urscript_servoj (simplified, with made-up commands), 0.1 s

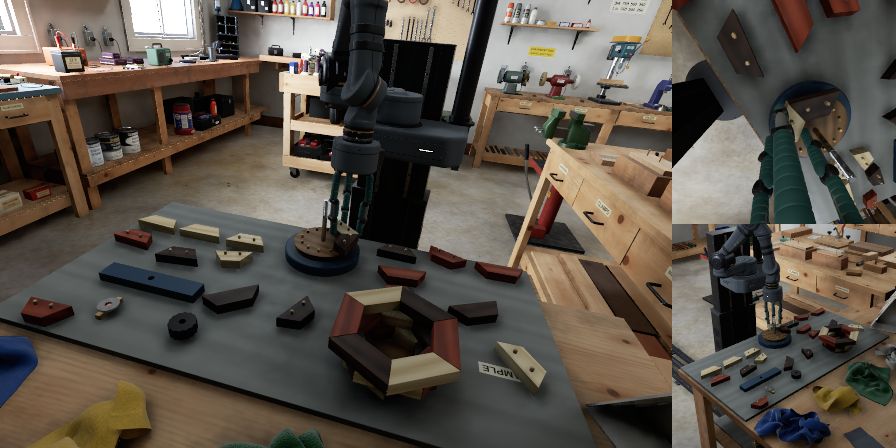R joints 76 -104 34 134 -17 11 -75, 358 -27 74, 6 -1 -100, 91 40 5, 52. Torso joints 852. Base. Camera 1058 161 459, -85 -26 -47, -33 94 8
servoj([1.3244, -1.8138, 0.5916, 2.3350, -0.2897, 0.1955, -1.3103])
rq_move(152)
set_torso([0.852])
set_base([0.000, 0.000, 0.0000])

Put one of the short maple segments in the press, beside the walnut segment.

servoj([1.2999, -1.7835, 0.5864, 2.3510, -0.2495, 0.1840, -1.3493])
rq_move(132)
set_base([0.000, 0.000, 0.0001])
